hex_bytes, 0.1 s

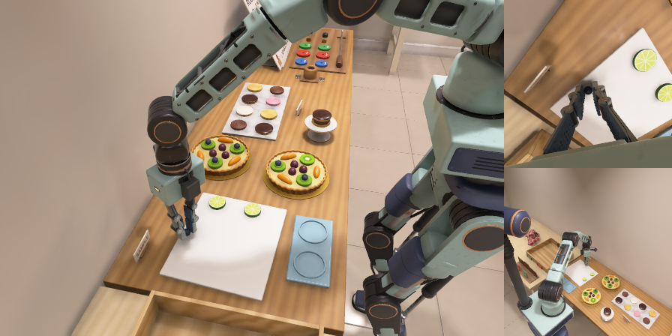R -142 637 536, 0 100 0, 67 0 74, 17. Base. Camera 678, 0 65 76, 100 -1 0

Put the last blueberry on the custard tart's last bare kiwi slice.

7F087176A800800800E0E800800800
